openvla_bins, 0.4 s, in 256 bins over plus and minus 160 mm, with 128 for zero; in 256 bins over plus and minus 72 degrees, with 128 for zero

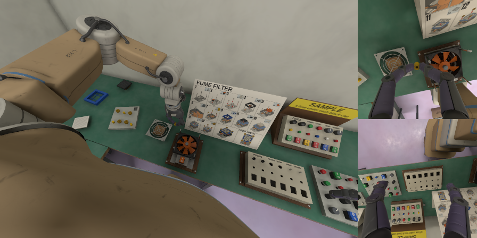R 441 205 261, 0 57 82, -88 -39 27, 126, tips 0 -74 146, 0 74 147. L -17 21 618, 3 52 85, 85 44 -30, 8, tips 0 11 146, 0 -13 146. Base. Head 28 55. Camera 645, 0 -57 -82

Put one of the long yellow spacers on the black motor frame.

129 128 128 128 128 128 255 128 128 128 128 128 128 198 146 103 128 140 144 0 128 128 128 128 128 128 128 128 128 128 128
